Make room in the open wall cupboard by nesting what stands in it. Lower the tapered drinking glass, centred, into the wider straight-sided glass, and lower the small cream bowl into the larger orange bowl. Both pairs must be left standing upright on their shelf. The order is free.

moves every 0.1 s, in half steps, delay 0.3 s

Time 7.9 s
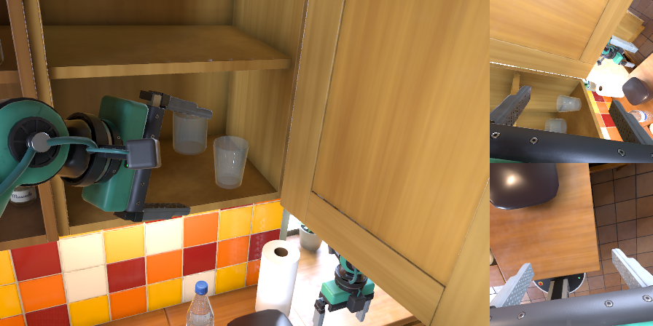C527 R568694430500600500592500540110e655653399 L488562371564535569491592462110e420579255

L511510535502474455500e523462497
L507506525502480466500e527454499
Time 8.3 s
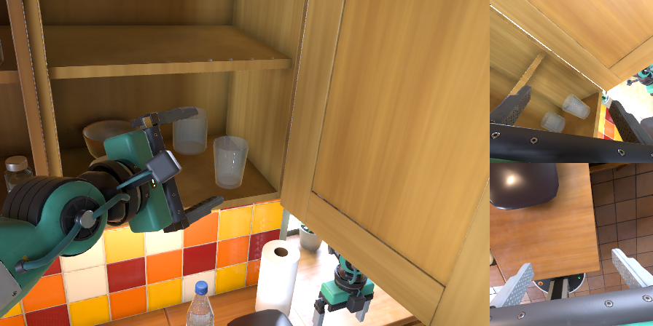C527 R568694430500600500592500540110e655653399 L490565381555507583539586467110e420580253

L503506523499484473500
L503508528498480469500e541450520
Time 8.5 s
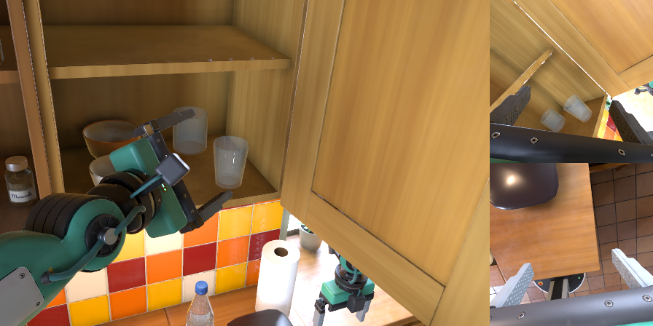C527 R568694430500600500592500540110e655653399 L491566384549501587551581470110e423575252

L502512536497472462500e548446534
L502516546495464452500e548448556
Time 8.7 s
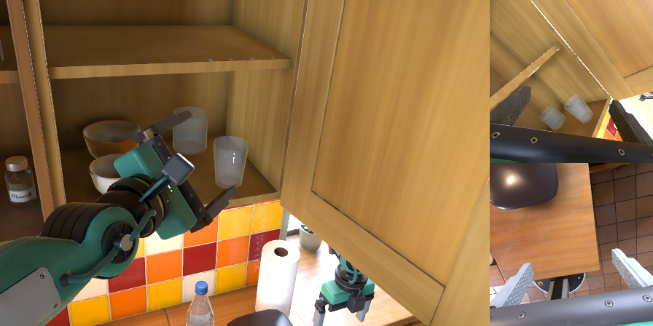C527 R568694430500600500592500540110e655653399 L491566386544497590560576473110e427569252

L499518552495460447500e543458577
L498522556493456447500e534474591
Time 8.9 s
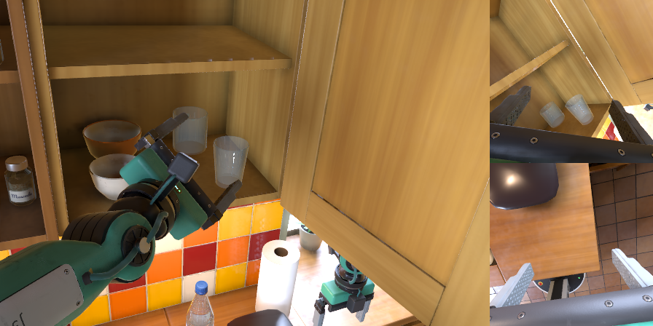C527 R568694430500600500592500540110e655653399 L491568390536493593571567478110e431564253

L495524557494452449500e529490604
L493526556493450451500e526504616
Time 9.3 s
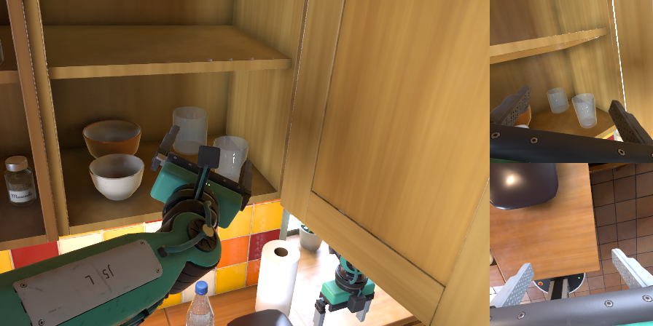C527 R569694430500600500592500540110e655653399 L490572402502490599594534502110e440555267

L497522538494458469500
L499512522497470481500
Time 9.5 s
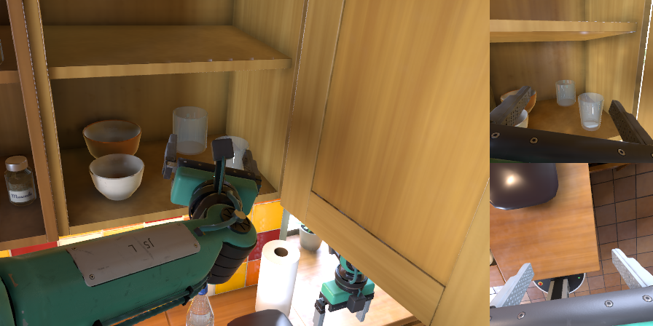C527 R569694430500600500592500540110e655653399 L490575408482494598597518519110e443555279

L499504508498484490500
R498496495 L496500498
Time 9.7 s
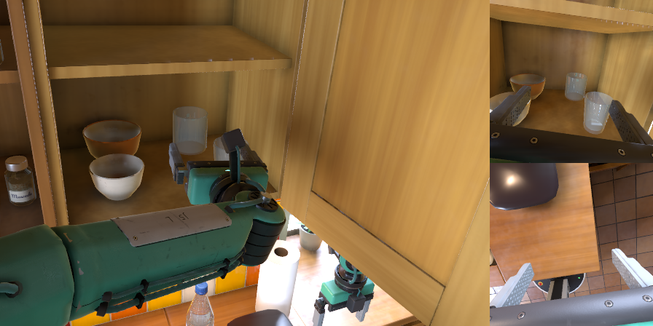C527 R568694430500600500592500540110e655653399 L489579414464501593593505535110e448555291

L493498495500498500500
hold
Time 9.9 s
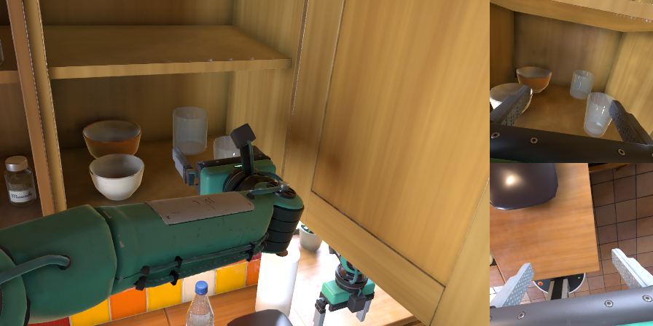C527 R569694430500600500592500540110e655653399 L489580417456505590590501544110e453554297

L499498497502500501495
L505498504502502501500
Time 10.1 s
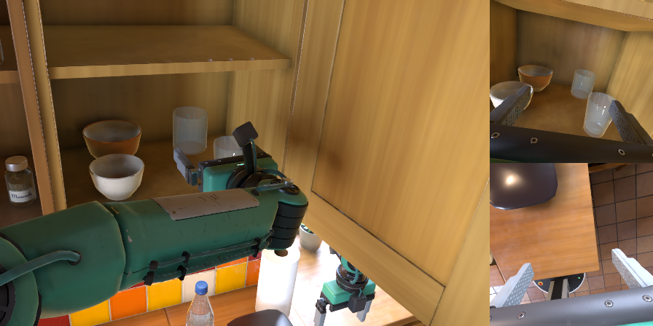C527 R569694430500600500592500540110e655653399 L489580417455505589589500545110e455554298

L507500514502504501480
L513504536504506502500
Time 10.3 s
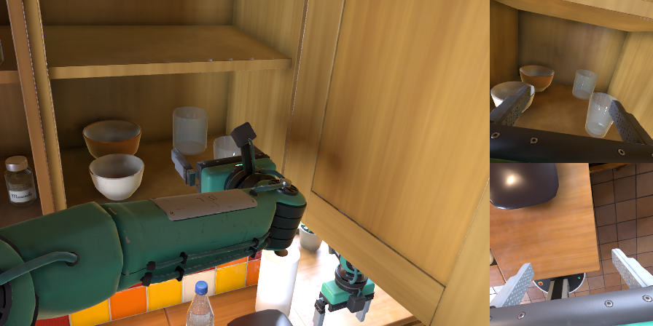C527 R568694430500600500592500540110e655653399 L489580416455505589589500546110e455554298

L519508561506510502500
L523510578506512502500
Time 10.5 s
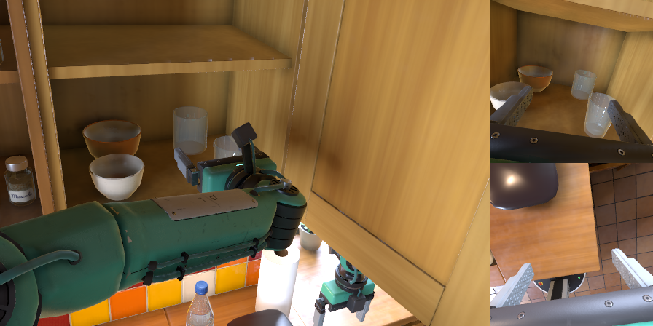C527 R569694430500600500592500540110e655653399 L490580418456504590590500544087e455554300

L524510580506512502500
L520508563504510502500
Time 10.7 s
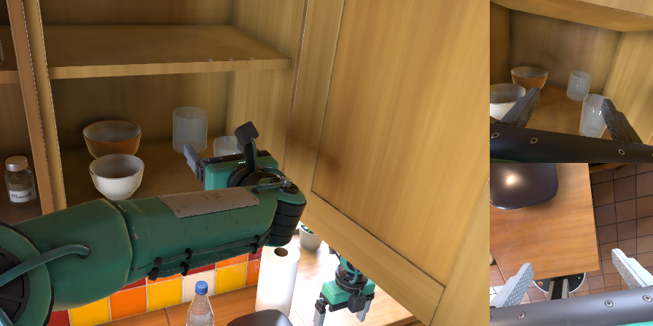C527 R569694430500600500592500540110e655653399 L491581423458503591591500542086e456555302

L516504539502508501500e516516533
L509500515
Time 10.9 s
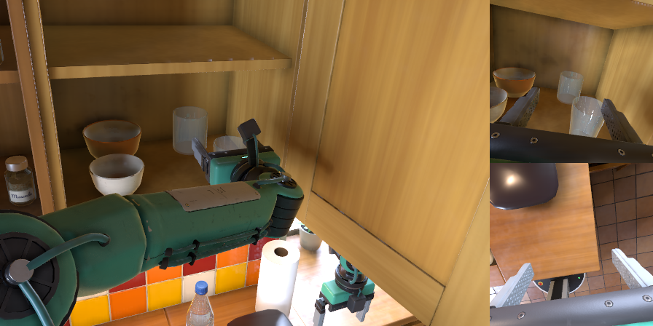C527 R569694430500600500592500540110e655653399 L493583432462501592592500538086e458558308

hold
hold
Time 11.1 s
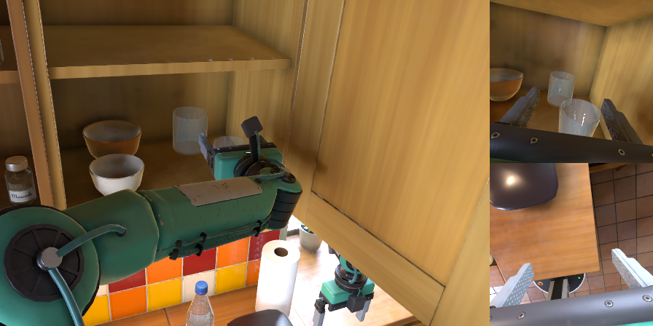C527 R569694430500600500592500540110e655653399 L496584439465500594594500535086e459561313

hold
L496498498
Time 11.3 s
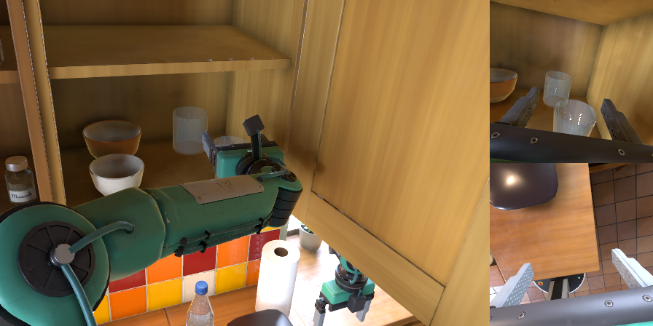C527 R569694430500600500592500540110e655653399 L497584440466500594594500534086e461561315

hold
hold
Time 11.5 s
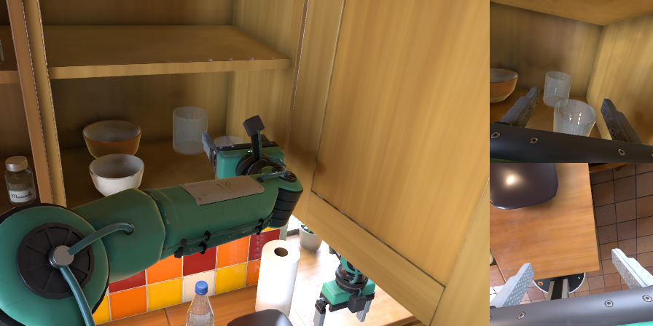C527 R569694430500600500592500540110e655653399 L497584440466500594594500534086e461561315

L497494492
hold
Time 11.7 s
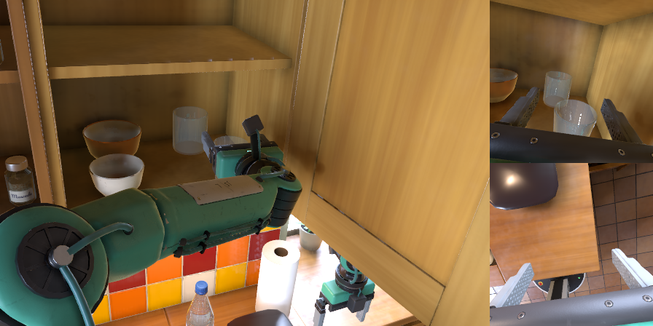C527 R569694430500600500592500540110e655653399 L496584440466500594594500534086e461561315

hold
hold
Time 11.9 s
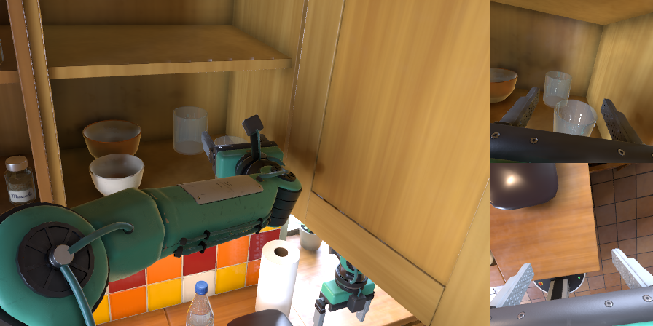C527 R569694430500600500592500540110e655653399 L496584441466500594594500534086e461561315

hold
L499498506
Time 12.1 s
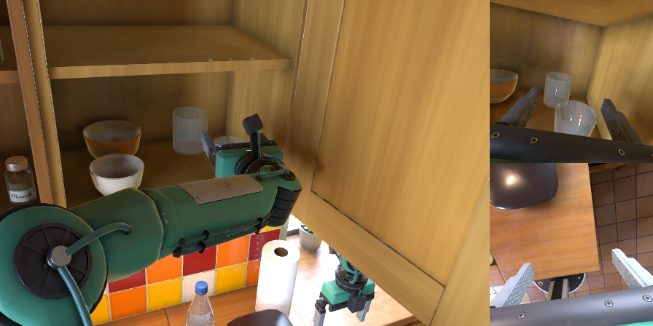C527 R569694430500600500592500540110e655653399 L496583440466500594594500534086e461561315

L502496516501500498500
L504500526
L504506530
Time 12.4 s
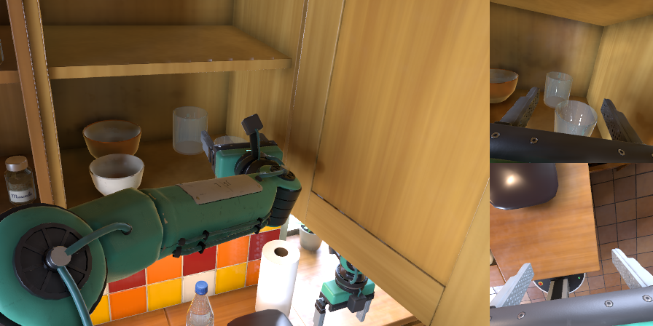C527 R569694430500600500592500540110e655653399 L496583440466500594594500534086e461561315

L501520527
L496530518
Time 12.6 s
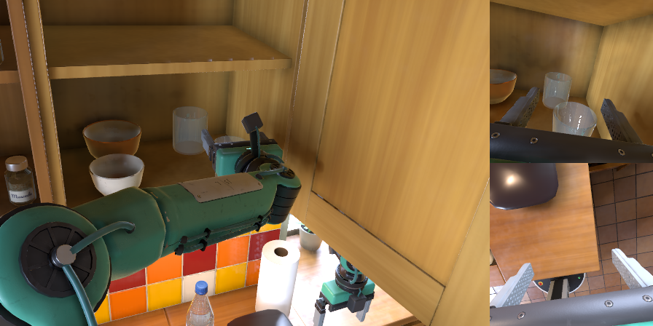C527 R569694430500600500592500540110e655653399 L496583442466500594594500534086e461562316

L496530509
L495522502
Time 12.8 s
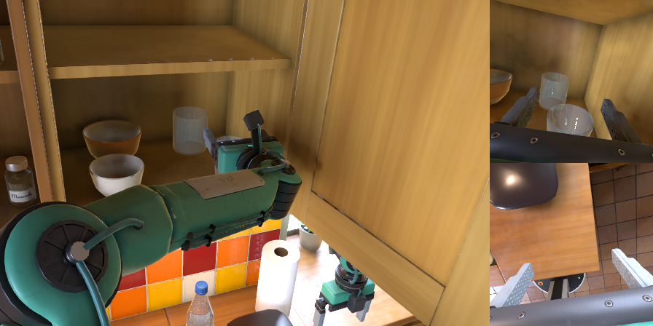C527 R569694430500600500592500540110e655653399 L497585447466500594594500534086e463564320

L497510497
hold
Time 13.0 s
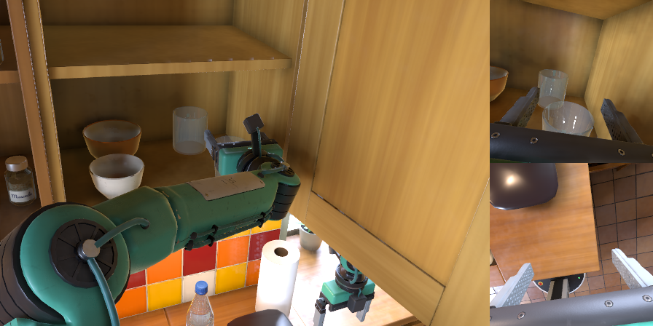C527 R569694430500600500592500540110e655653399 L497587449466500594594500534086e463565321

hold
L500498496500500500496
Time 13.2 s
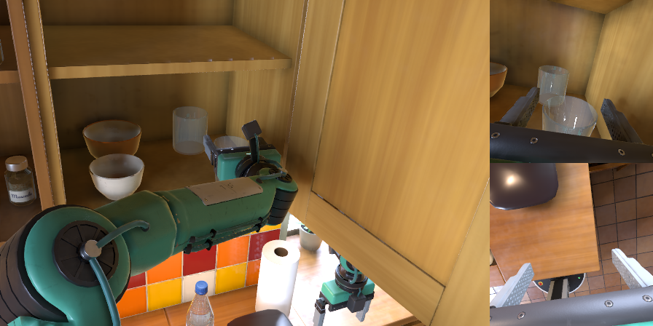C527 R569694430500600500592500540110e655653399 L497590450466500594594500534086e463567323

hold
L497498497500500500496
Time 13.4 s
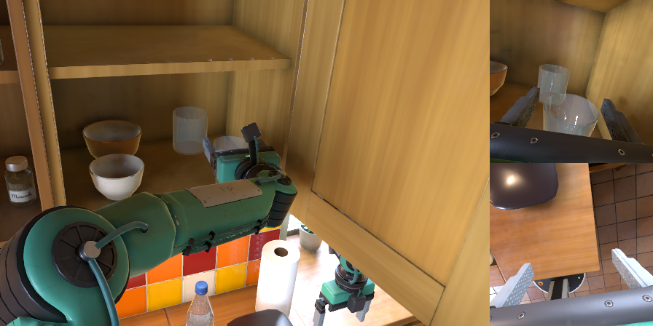C527 R569694430500600500592500540110e655653399 L496591449466500594594500534086e463567323

hold
L498498495500500500496
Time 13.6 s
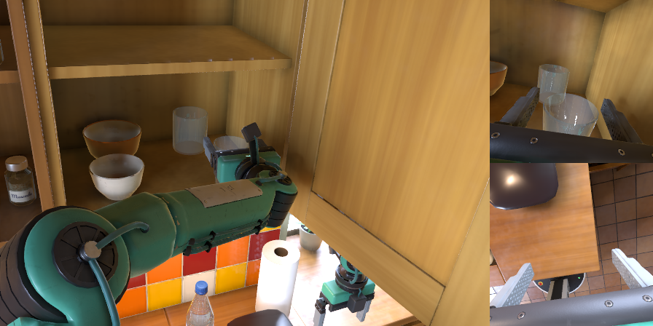C527 R569694430500600500592500540110e655653399 L497591449466500594594500534083e463567323

hold
L500496496500500500496
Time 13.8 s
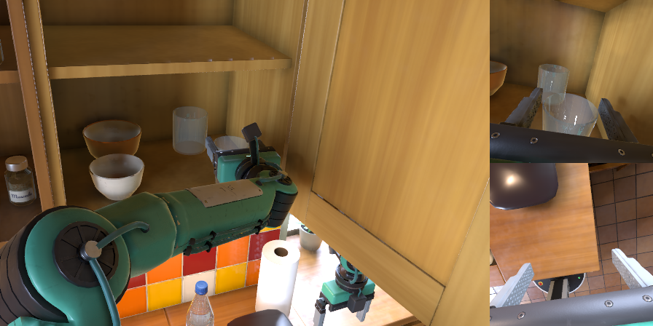C527 R569694430500600500592500540110e655653399 L497591450466500594594500534079e463567323

hold
L499498497501500498496
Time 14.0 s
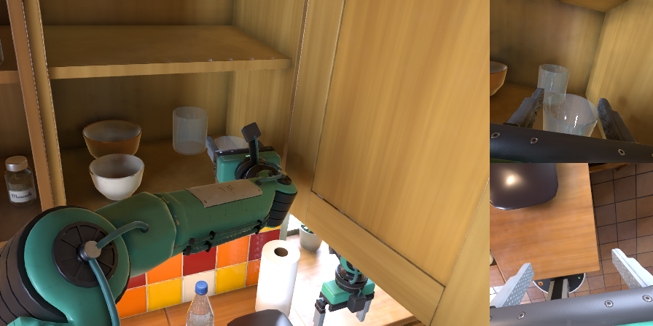C527 R569694430500600500592500540110e655653399 L497591450466500594594500534075e463567323

hold
L498498495500500500496
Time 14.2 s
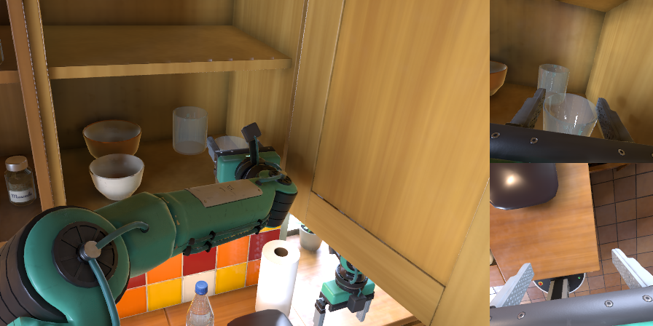C527 R569694430500600500592500540110e655653399 L497591449466500594594500534071e463567323

hold
L497498497500500500496
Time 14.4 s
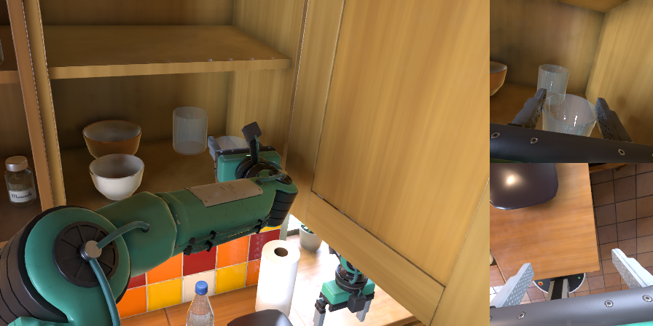C527 R569694430500600500592500540110e655653399 L497591450466500594594499534069e463567323

L497492497500500500505
L496486498
L493474501502498501500
